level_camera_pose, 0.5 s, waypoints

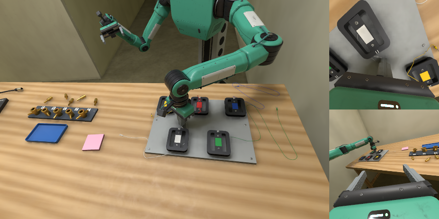R -361 401 980, 36 16 -92, -93 14 -34, 110. L -3 557 427, 1 100 -2, -61 2 80, 0. Camera 586, -10 74 67, 99 13 0
R410600495536516408407514466110 L499639357501600498439502580000

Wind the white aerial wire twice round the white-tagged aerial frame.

L499642357500600499440501580000
